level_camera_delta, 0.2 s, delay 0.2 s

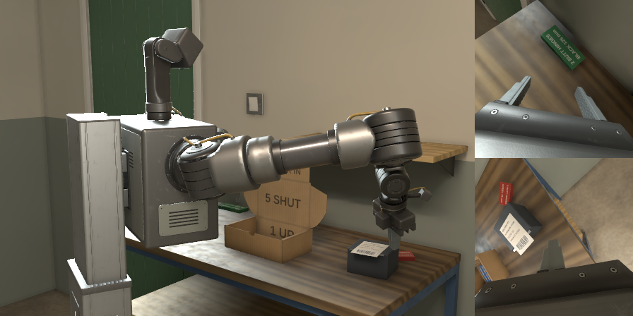R 404 459 1376, 16 91 37, 41 28 -87, 0. L -51 521 2133, 6 84 54, 99 0 -12, 87. Base. Camera 598, 0 17 99, 100 1 0

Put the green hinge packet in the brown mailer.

R500500500500500500500 L505514573499466496500 B500500500
